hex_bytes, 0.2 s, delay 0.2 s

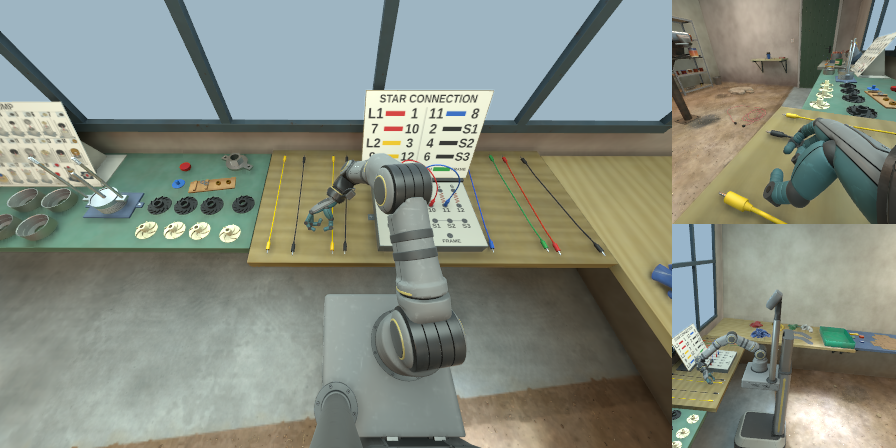R -53 627 373, 0 69 -72, -100 0 0, 14, tips 14 21 91, 14 58 91, 6 37 62. Base. Head 0 57. Camera 664, 0 84 54, 100 0 0

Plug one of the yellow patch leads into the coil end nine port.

81D71988580B8017F8CB8800800800800800800800800800800800800800800
